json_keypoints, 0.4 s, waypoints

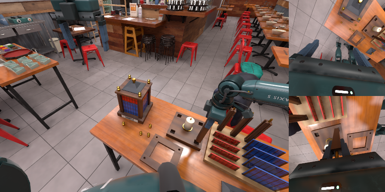R 472 -214 201, 0 0 -100, -94 33 0, 24. L 477 263 510, 0 0 -100, 0 -100 0, 110. Base. Camera 112 14 646, 74 13 -67, 17 -99 0
{"right": {"points": [471.9, -213.7, 321.4, 492.2, -220.8, 201.3, 451.1, -206.3, 201.4]}, "left": {"points": [476.5, 263.1, 629.8, 476.5, 198.1, 509.8, 476.5, 328.1, 509.8]}, "base": [0.0, 0.0, 0.000]}

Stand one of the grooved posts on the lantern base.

{"right": {"points": [471.6, -211.9, 314.5, 481.1, -214.9, 194.5, 461.9, -208.1, 194.5]}, "left": {"points": [476.4, 263.2, 629.3, 476.4, 198.1, 509.3, 476.3, 328.1, 509.2]}, "base": [-0.4, -0.1, -0.001]}
